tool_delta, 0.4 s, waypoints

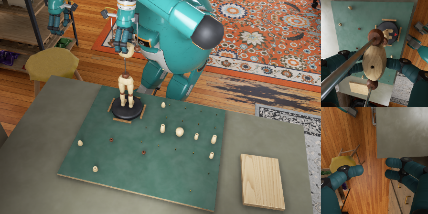R -358 734 1044, 0 100 -1, -21 -1 -98, 35, tips 0 -27 129, 12 26 131, -12 25 131. L -89 663 843, -5 97 -23, 20 23 95, 34, tips 0 27 129, 12 -24 130, -12 -24 130. Base. Camera 990, 4 75 66, 100 -5 0

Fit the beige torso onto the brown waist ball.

R500500500500500500499t500500500i500499500m500500500 L503501504498501499485t500496498i500503499m500503499 B500500500
